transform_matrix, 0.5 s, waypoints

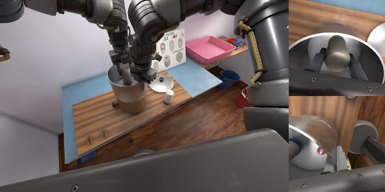R 443 -68 241, 0 0 -100, -76 -64 0, 3. L 559 9 258, -1 0 -100, 24 -97 0, 51. Base. Camera 122 -13 606, 58 -11 -81, -19 -98 0
right matrix: 0.644 -0.765 0.000 0.443 -0.765 -0.644 -0.004 -0.068 0.003 0.003 -1.000 0.241; gripper: 0.003
left matrix: 0.970 0.245 -0.006 0.559 0.245 -0.970 -0.002 0.009 -0.007 0.001 -1.000 0.258; gripper: 0.051
base: 0.000 0.000 0.000

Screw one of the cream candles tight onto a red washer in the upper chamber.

right matrix: 0.651 -0.759 0.002 0.442 -0.759 -0.651 0.002 -0.067 0.000 -0.003 -1.000 0.243; gripper: 0.000
left matrix: 0.618 -0.786 0.000 0.561 -0.786 -0.618 -0.001 0.009 0.001 0.001 -1.000 0.258; gripper: 0.045
